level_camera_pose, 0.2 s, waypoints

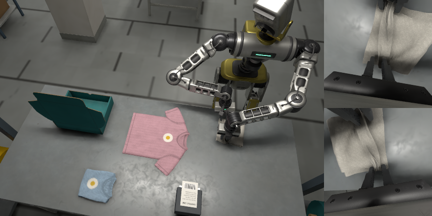R 369 1181 678, 14 97 -20, -97 18 16, 21. L 353 1178 551, 0 100 0, 99 0 -17, 21. Base. Camera 1207, 0 84 54, 100 0 0
R592795419514597480403518516021 L588794388500600500599500483021 B500500500

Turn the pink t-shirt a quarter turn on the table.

R592795419512597480403516516028 L588794388498600501599502483028
